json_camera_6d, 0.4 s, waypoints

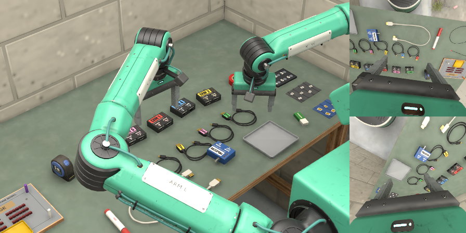R 221 -29 1637, 4 62 78, -100 -3 8, 89. L -48 -14 1516, 2 78 62, -79 39 -47, 110. Camera 1209, -2 -78 -62
{"right": {"position": [0.221, -0.029, 1.637], "rotation": [-0.078, 0.781, -0.620, -0.996, -0.034, 0.083], "gripper": 0.089}, "left": {"position": [-0.048, -0.014, 1.516], "rotation": [0.609, 0.484, -0.629, -0.793, 0.391, -0.467], "gripper": 0.110}}

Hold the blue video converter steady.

{"right": {"position": [0.163, 0.022, 1.686], "rotation": [-0.442, 0.792, -0.422, -0.878, -0.284, 0.386], "gripper": 0.089}, "left": {"position": [-0.048, -0.014, 1.515], "rotation": [0.609, 0.485, -0.628, -0.793, 0.391, -0.467], "gripper": 0.110}}
